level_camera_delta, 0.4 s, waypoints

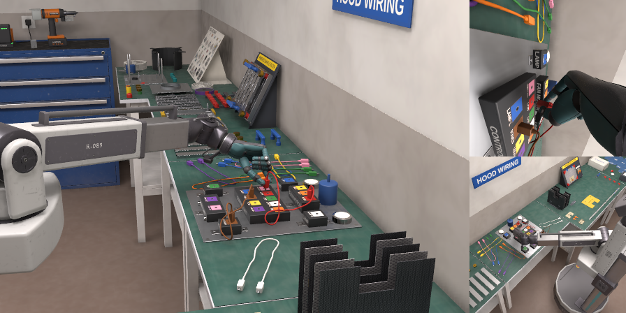R 86 611 1563, 42 62 -66, 86 -4 51, 0, tips 15 37 122, 16 60 122, 7 33 70, -8 29 65, -17 31 57. Base. Camera 678, 0 33 95, 100 0 0

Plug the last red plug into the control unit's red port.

R508508497500500498500t502516494i503484495m500500500r500500499l501500501
